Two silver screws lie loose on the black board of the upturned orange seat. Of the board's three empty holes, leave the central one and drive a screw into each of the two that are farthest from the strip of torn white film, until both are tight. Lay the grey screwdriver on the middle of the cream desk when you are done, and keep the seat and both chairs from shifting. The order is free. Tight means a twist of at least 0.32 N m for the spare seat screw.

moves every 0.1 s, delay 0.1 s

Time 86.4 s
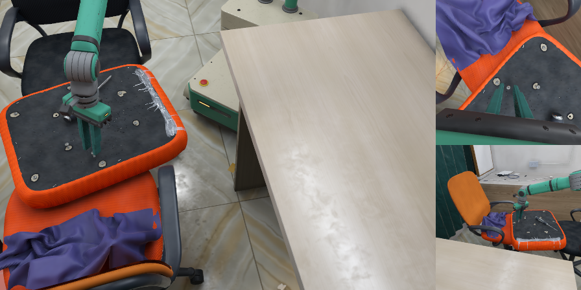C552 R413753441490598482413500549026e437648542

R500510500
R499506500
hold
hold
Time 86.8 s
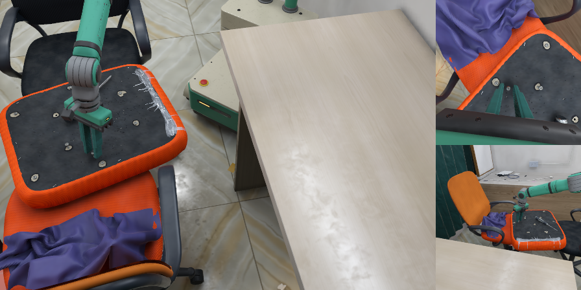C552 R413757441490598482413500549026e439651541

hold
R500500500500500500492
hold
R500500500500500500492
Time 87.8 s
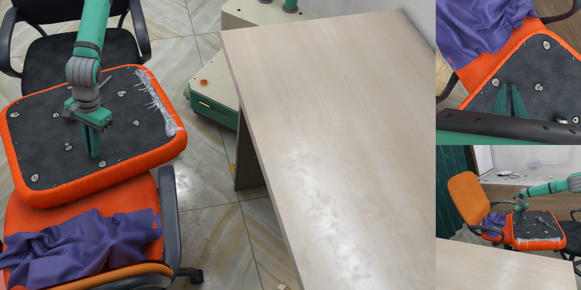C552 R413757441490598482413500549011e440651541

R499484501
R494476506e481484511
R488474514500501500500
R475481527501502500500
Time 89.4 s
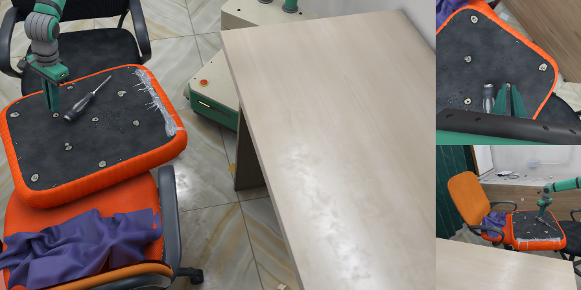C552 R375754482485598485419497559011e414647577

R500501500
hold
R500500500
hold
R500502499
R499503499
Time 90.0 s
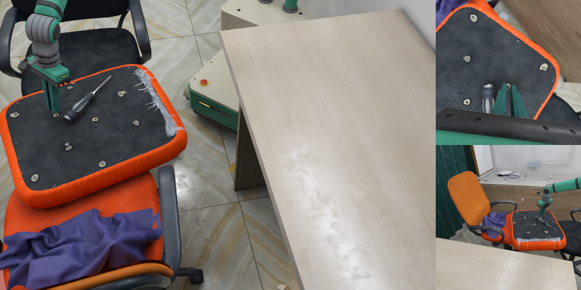C552 R375754482485598485419497559011e414647577

R499504499
R500504500
R500503500
R500502501
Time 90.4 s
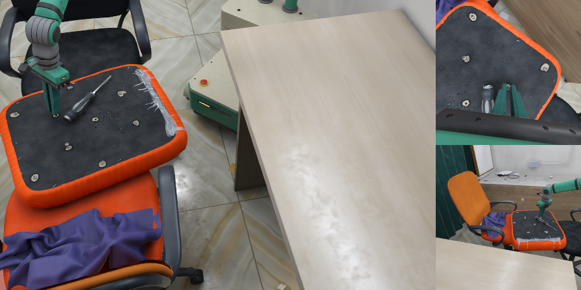C552 R375756482485598485419497559011e415648576

R500501500
hold
R500500500
hold
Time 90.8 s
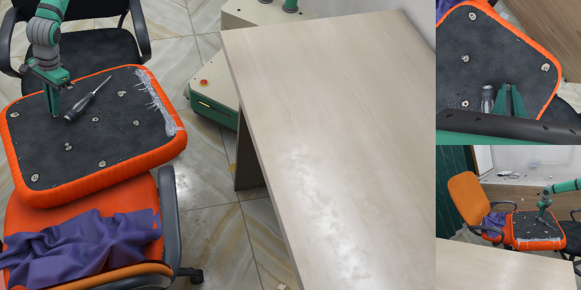C552 R375756482485598485419497559011e415649576

R500500500500500499500
R500501500499499498500
hold
R500502500499500499500
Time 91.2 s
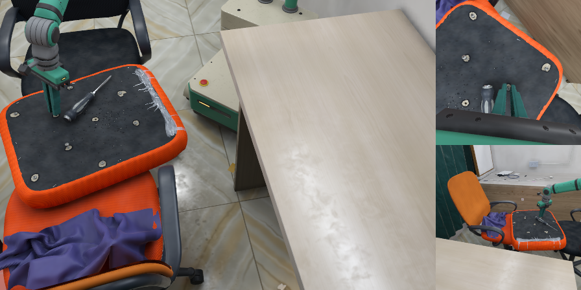C552 R375757482487598484419499558011e415649577

hold
R500502501
hold
R500501500500502500500
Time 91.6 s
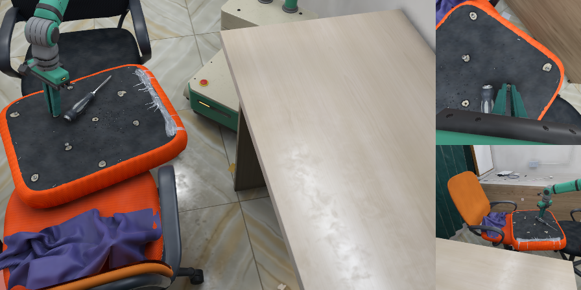C552 R375757482488598483419500558011e416650577

R500501500500504500500
R500501500500507500500
R500501501500508500500
R500501501500509500500
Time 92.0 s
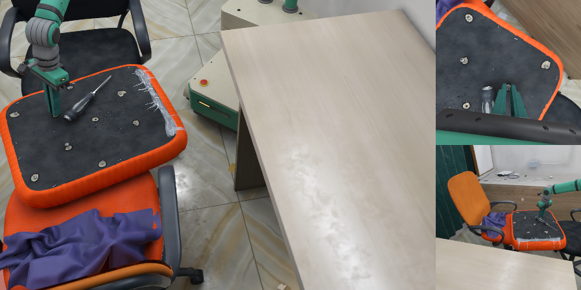C552 R375757482486598484424500565011e416650577

R500501500500510500500e501497495
R500501501501510500500
R500501501500509500500
R500501501500509500500
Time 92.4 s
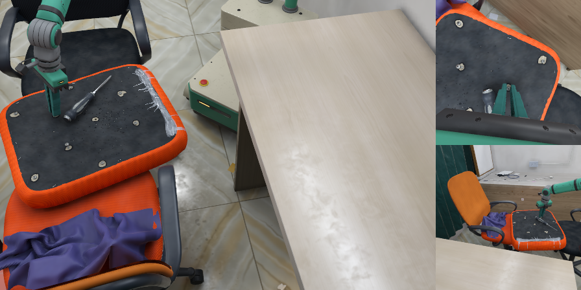C552 R375757482484598486434500575011e416649575

R500501501500509500500
R500501501501507500500
R500501501501505500500
R500501501500503500500
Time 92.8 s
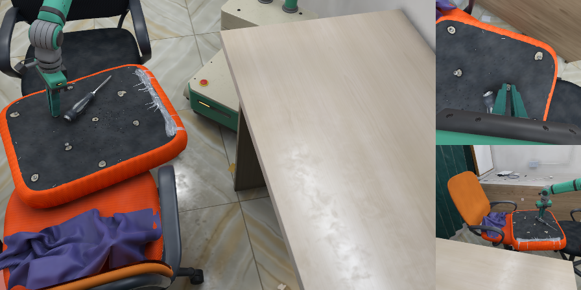C552 R375757482483598488443500582011e416649574

hold
hold
R500500501
R500499501
R500498501
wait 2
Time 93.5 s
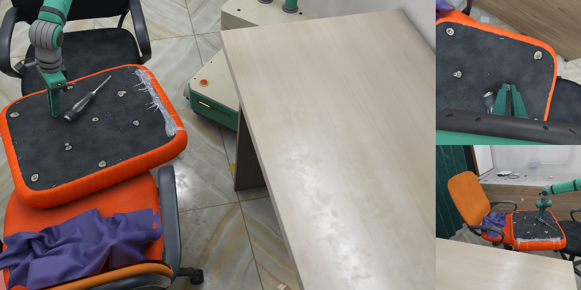C552 R375757482482598488443500582011e416649575

R500499500
R500500500501500500515
hold
hold
hold
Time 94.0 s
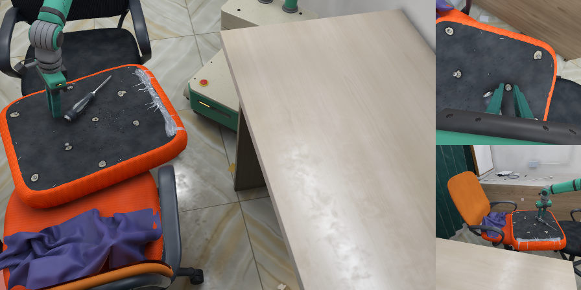C552 R375757482482598489443499582026e417649574

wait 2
R500493500
R500485500500499499504
R504476499502495498500e493484503
R510471497504489497512e493480498
R521475493507479495500e499483488
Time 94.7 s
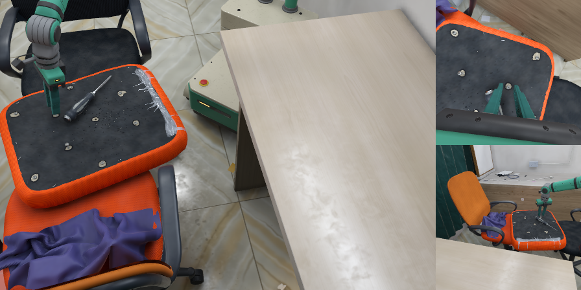C552 R376752482484598489441499581030e415646575

R530483491510470492506
R529491491509471491500
R520496494506479493500
R511499497504489496500
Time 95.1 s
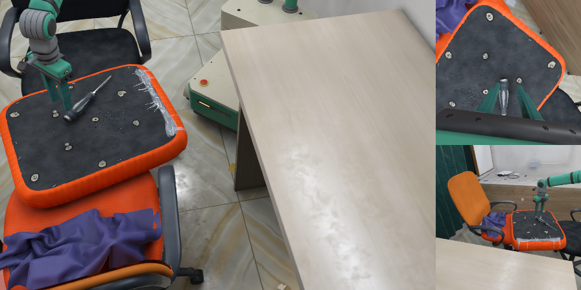C552 R387743478498600498413499550048e417641566

hold
hold
R499505500
R499512500
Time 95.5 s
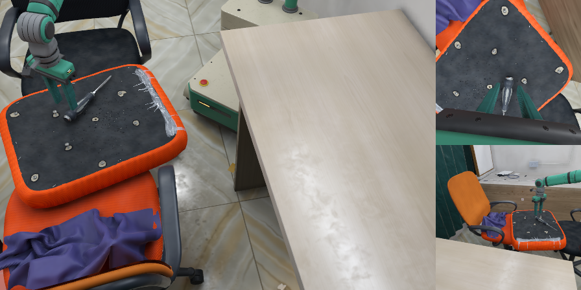C552 R389743478500600500410500545048e418642564

R500520500
R499525500
R499526500e509512492
R500523500
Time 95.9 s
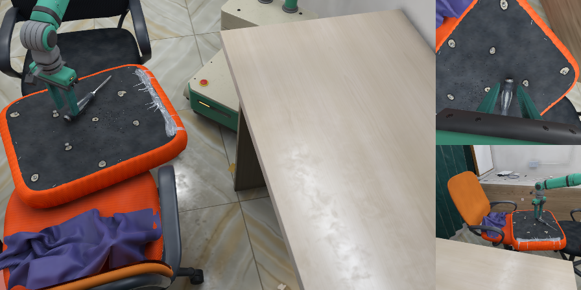C552 R388752478500600500411500545048e422647561

R500516500
R500509500
R500504500
hold
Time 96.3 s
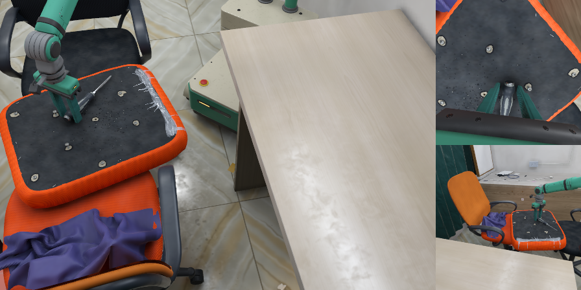C552 R389758478500600500411500545048e424650559

hold
R500499500500499500497
hold
R500500500500500500497
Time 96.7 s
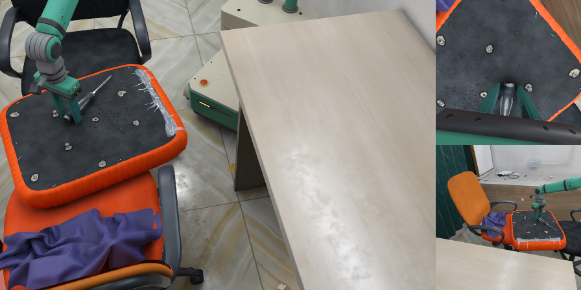C552 R389759478500600500410500544045e424650559

hold
R500500500500500500497
hold
R500500500500500500497
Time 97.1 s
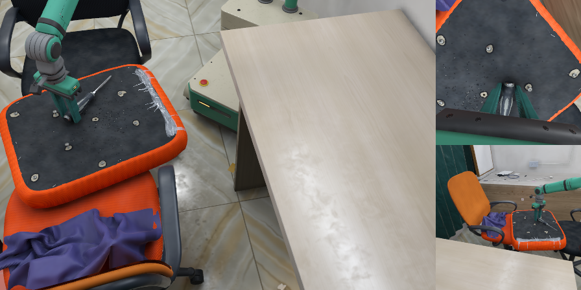C552 R389759478500600500410500544039e424650559

hold
R500500500500500500497
hold
hold
R500500500500500500496
R500500500500500500509
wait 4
R500493500
R500486501
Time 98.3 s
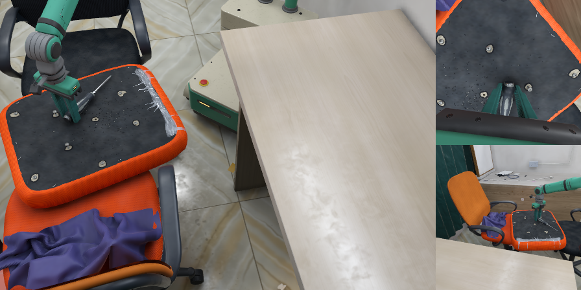C552 R389759478500600500410500544036e424649560

R501476503
R503468506e482480519
R505460511e478474525
R508456515e478474529
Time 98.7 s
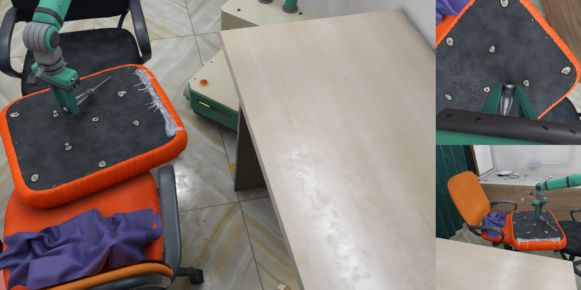C552 R389749479499600500410499544036e419644565

R510454519e479474533
R512455524e480474535
R514458528e482474537
R516461531e485476538
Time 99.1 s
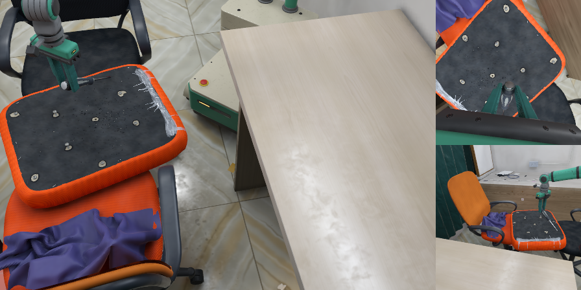C552 R393730487499600500410499544036e409633579

R517465534e487479539
R518469535e490481538
R517475534e493484535
R516479531e495487532
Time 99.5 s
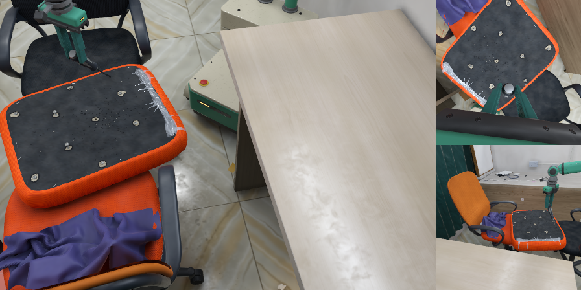C552 R401714503499600500410499544036e403622600

R515484528e497490527
R512488524e498492523
R509492518e499494517
R507495512e499496512
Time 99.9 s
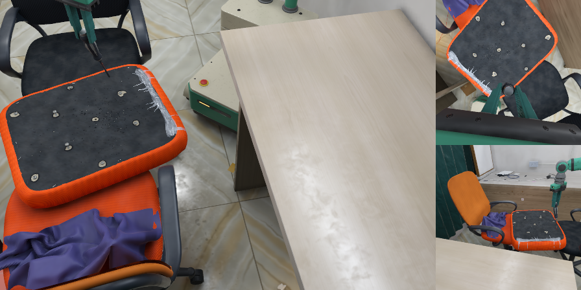C552 R407708515500600500410500544036e402618611

R504497506
R501499502
hold
hold
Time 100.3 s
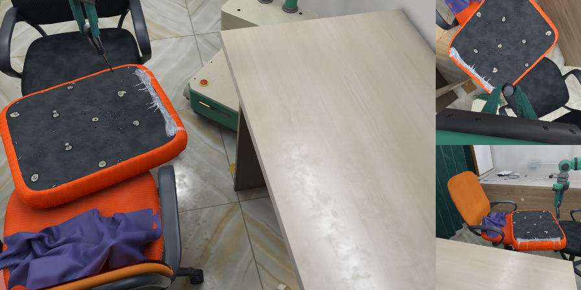C552 R408707517500600500410500544036e402618612

R500505500
R500510500
R502508503
R503501507
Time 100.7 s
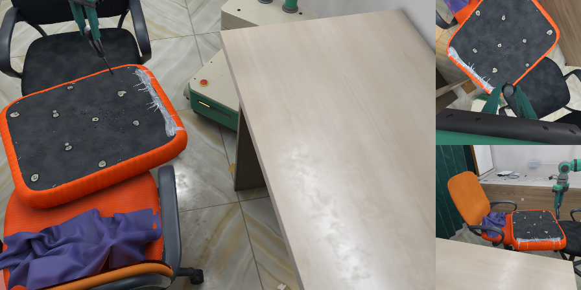C552 R408709518500600500410500544036e402619612

R505498512
R507498515
R508498516e500496515
R509498516e500496514
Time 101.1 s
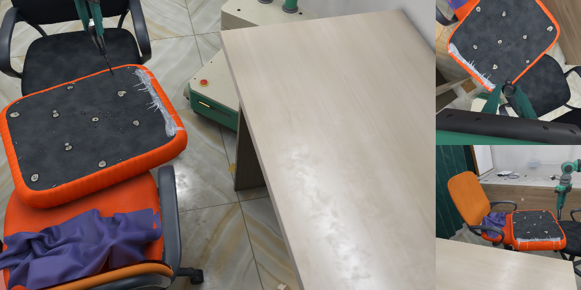C552 R411709523500600500410500544036e402619617

R507499514e501497512
R506500510
R504500507
R502500505
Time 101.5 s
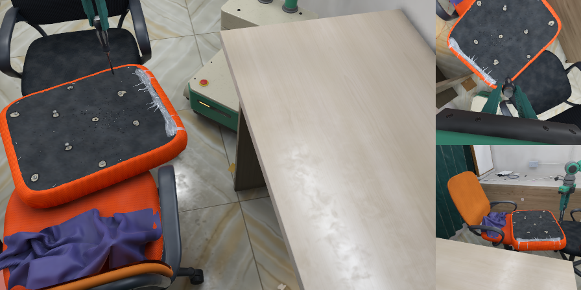C552 R413708528500600500410500544036e402618622

hold
hold
hold
R500493500500490500490
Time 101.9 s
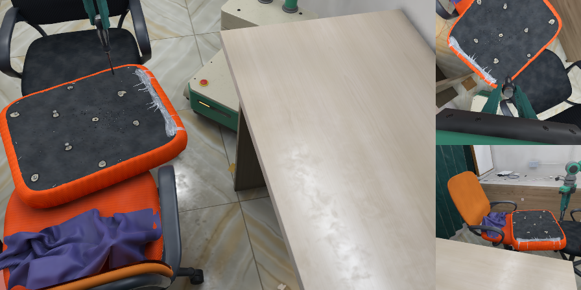C552 R414708529500600500410500544036e402618623

R500486499500479500500
R496481495500466500500e499484496
R491480489500456500500e499482491
R483486479500452500500e499488482
